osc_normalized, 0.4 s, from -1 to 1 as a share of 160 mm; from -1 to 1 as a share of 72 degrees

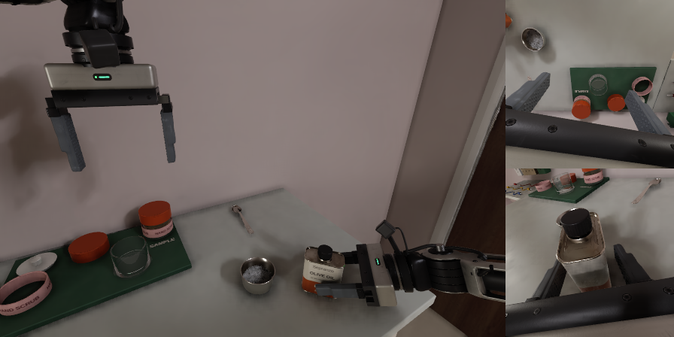R 437 -266 38, 51 79 -34, 84 -54 0, 68. L 479 61 313, 0 0 -100, 0 100 0, 110. Base. Camera 129 -26 426, 89 -26 -38, -28 -96 0

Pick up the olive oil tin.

[0.000, 0.003, -0.001, 0.000, 0.000, 0.002, 0.39, 0.000, 0.000, 0.000, 0.000, 0.000, 0.000, -1.00, 0.000, 0.000, 0.000]
